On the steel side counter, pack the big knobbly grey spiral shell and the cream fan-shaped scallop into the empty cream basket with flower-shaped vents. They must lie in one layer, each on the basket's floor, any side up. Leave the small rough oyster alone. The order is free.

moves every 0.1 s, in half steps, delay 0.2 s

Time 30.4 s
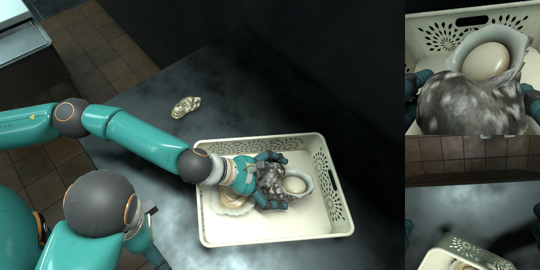C561 R474630267500600500438500579126t500425646i512574647m488574647e456579195 L548655301588548501495511401095t500560645i512447647m488449647e428628331

Lt500498500
Lt500496500m500503501
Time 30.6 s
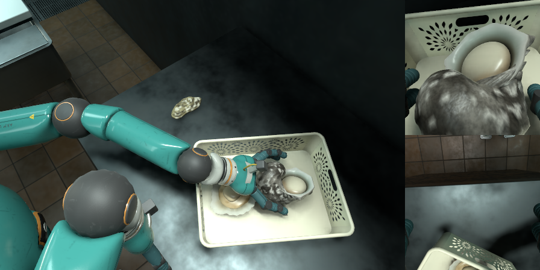C561 R474630267500600500438500579126t500425646i512574647m488574647e456579195 L548656301588548501495511401120t500571645i512435646m488433645e428628331

L500502500t500496500
L500504500
L500504500
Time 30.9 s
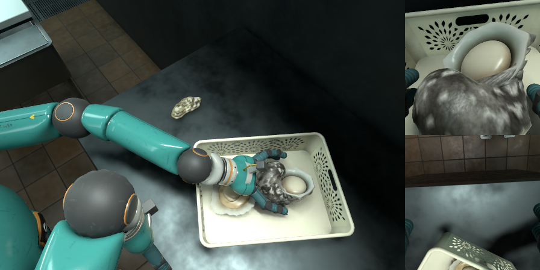C561 R474630267500600500438500579126t500425646i512574647m488574647e456579195 L548656301588548501495511401117t500568645i512435647m488434646e428628331

hold
hold
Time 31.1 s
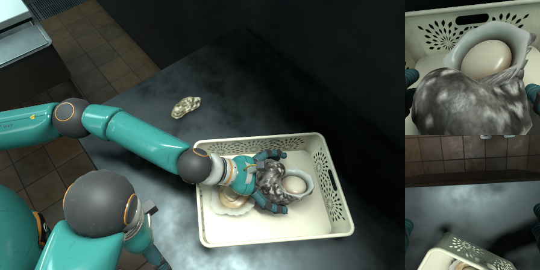C561 R474630267500600500438500579126t500425646i512574647m488574647e456579195 L548656301588548501495511401115t500566645i512435647m488435646e428629331

L490486498
L480466498
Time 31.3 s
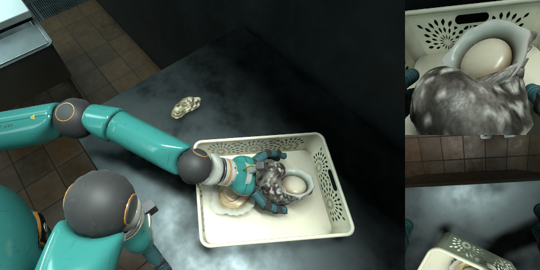C561 R474630267500600500438500579126t500425646i512574647m488574647e456579195 L548656301588548501495511401114t500566645i512435647m488435646e428629331

L467444500
L457432500
